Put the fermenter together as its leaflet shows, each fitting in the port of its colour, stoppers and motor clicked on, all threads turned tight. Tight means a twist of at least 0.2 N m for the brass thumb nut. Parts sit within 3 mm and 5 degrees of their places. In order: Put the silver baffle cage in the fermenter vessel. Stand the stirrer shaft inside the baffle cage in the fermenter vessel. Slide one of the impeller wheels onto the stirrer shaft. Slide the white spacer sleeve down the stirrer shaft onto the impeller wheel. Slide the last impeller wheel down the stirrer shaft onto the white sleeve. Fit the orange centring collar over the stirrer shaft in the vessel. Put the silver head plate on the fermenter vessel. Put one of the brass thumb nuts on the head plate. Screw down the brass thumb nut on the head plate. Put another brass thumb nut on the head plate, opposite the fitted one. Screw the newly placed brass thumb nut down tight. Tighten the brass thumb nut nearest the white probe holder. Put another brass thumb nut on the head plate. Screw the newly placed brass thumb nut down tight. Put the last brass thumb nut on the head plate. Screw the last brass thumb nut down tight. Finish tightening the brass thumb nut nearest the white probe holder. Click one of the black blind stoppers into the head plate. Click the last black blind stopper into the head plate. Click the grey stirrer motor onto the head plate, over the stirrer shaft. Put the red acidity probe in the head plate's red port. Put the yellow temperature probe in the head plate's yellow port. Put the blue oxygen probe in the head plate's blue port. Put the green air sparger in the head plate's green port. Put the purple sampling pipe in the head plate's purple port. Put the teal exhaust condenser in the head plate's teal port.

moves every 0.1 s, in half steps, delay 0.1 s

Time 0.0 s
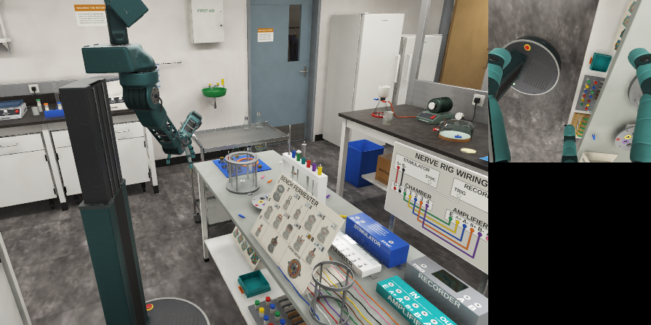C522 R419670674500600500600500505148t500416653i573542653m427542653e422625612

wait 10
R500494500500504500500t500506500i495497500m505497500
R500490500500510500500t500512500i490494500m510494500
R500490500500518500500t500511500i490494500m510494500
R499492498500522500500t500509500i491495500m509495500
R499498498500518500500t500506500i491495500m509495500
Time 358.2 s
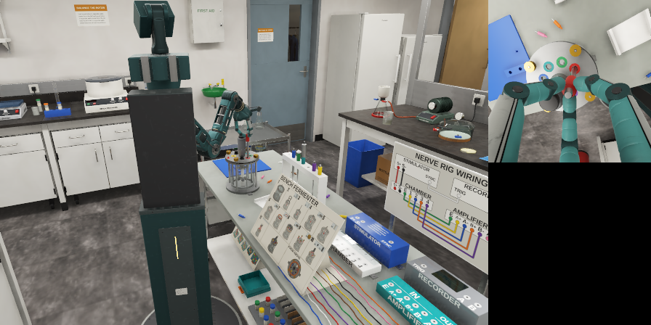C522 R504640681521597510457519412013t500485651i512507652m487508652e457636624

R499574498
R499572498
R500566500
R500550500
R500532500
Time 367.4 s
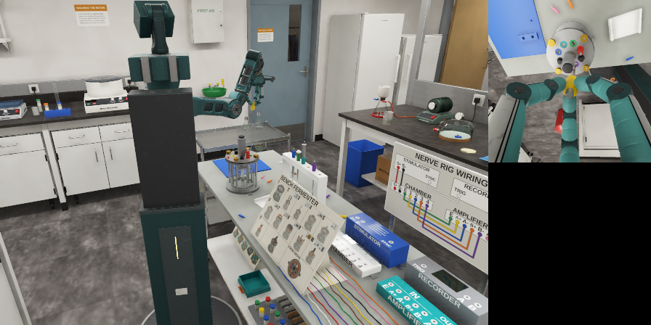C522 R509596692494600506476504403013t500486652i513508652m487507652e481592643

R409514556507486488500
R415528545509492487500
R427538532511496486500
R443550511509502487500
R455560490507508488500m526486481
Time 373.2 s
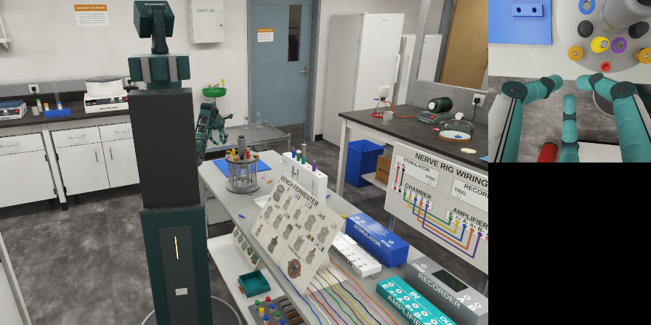C522 R462649694516597518498518402021t500481653i516509652m483510653e437643623

R403490524501462502500i501500501
R404490526501462502500
R403492524498462501500
R401490525498462501500
R399490525499462503500
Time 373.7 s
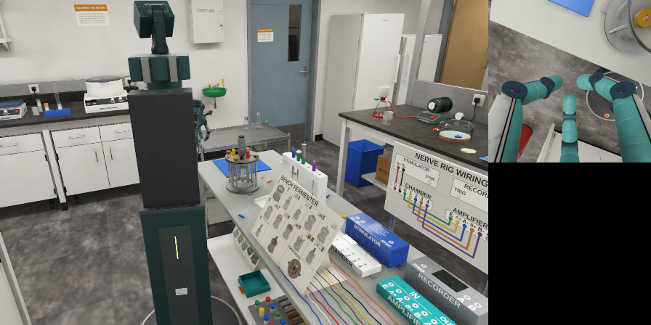C522 R436647701509597521531518407022t500481653i517510653m483510653e430641627

R398490528499462503500
R397490526501462502500
R397490526501462502500
R397490526501462502500
R397490526499464503500
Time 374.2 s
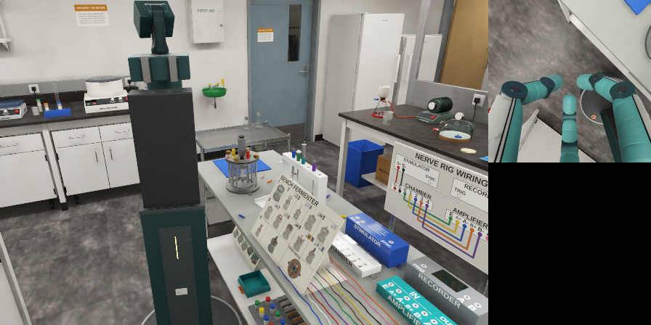C522 R408644708500598522562517423022t500481653i517510653m483510653e421636635

R397490526498466501500
R397490526500466500500
R396490527501466502500
R396490527501466502500
R397490526501468502500
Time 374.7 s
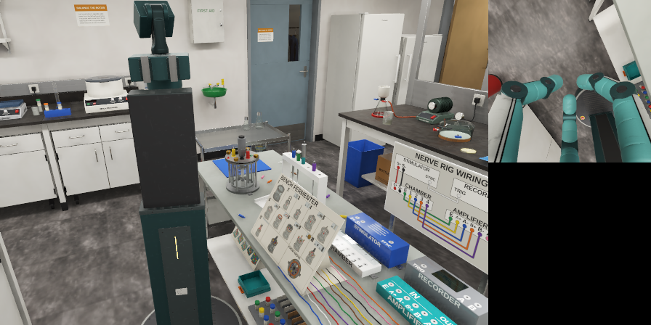C522 R380642715493598520583517446022t500481653i517510653m483510653e410627644

R397490526501468502500
R396490527500468500500
R399490525500470500500
R407490524501474502500
R422494522501478502500
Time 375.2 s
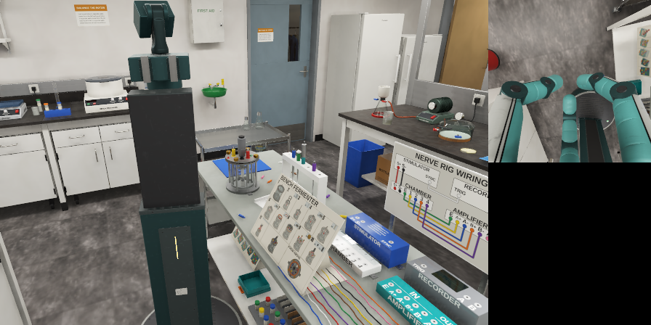C522 R352640722488598516595516472022t500481653i517510653m483510653e397610652

R448500516501486502500
R471506509501492502500
R489506505
hold
hold
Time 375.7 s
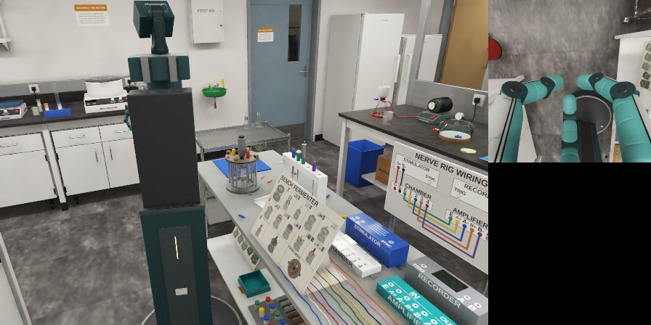C522 R342640725486598515597517481022t500481653i517510653m483510653e393603654

hold
hold
B500500496
B500500489
B500500480
B500500472
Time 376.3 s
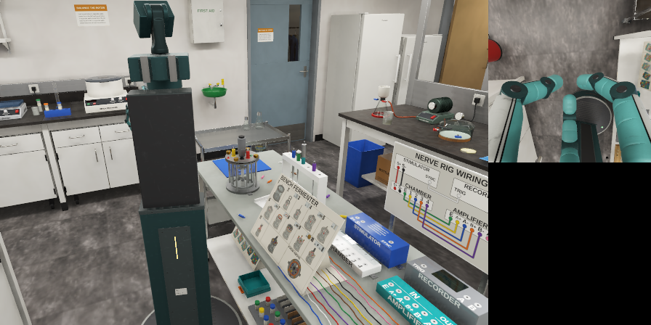C522 R345640726486598516596517479022t500481653i517510653m483510653e396603655

R504500500 B500500465
B500500458
B500500451
R503498501 B500500444
B500500438
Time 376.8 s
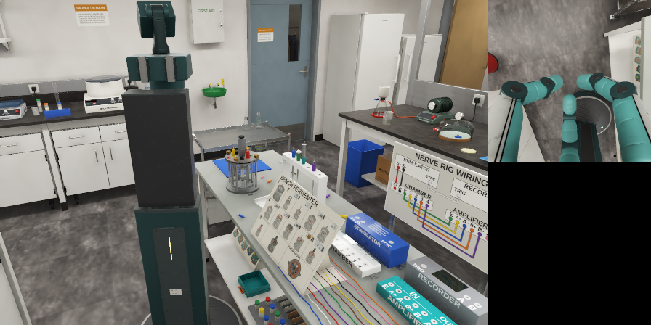C522 R371640737489598518592517465022t500481653i517510653m483510653e412603659

B500500433
B500500428
B500500424
B500500421
R502500499 B499500419
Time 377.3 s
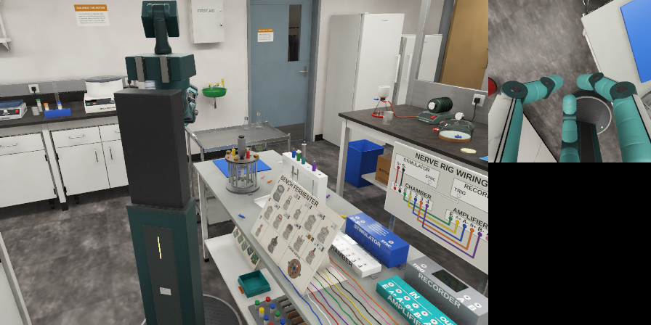C522 R418640746494598520580517442022t500481653i517510653m483510653e438603660

B499500417
B500500415
B500500414
B500500415
B500500417
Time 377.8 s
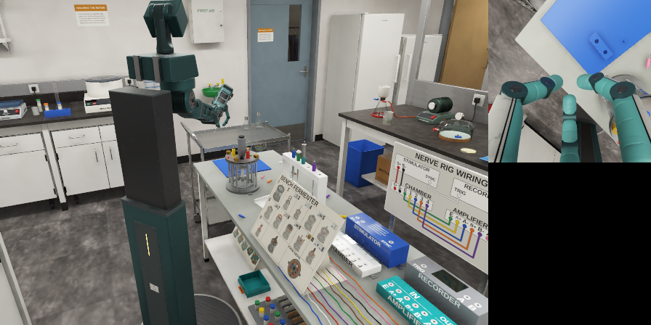C522 R475640740500598521558517421022t500481653i517510653m483510653e468603652

B500500419
B500500421
B500500424
B500500428
B500500434
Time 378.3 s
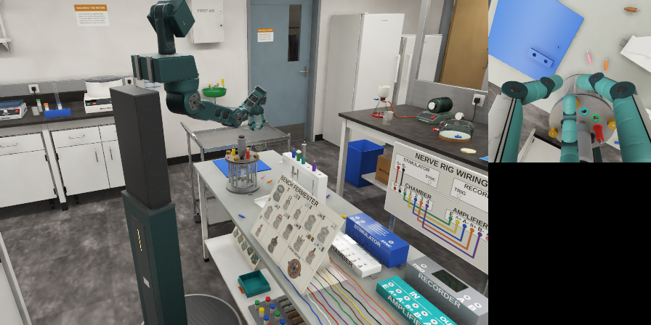C522 R525640719506598520533517407022t500481653i517510653m483510653e492603638

B500500440
R498500501 B499500446
B499500452
R496498502 B500500459
B500500466
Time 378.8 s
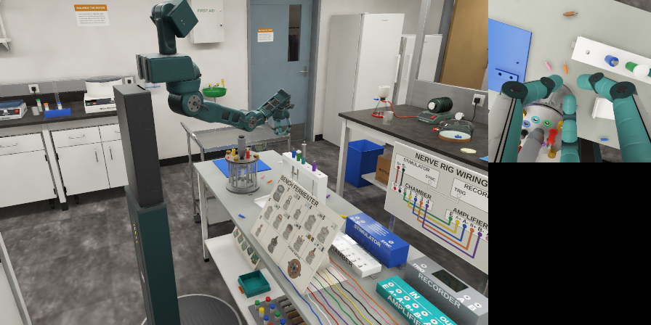C522 R554640696510598518513517402022t500481653i517510653m483510653e505603624

R499500503 B500500474
B500500482
R497500504 B500500490
hold
hold
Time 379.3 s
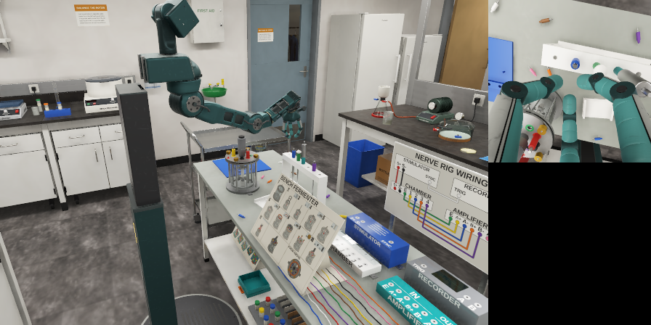C522 R563640687511598518506517402022t500481653i517510653m483510653e508603619

hold
hold
hold
B502500500
B507500500
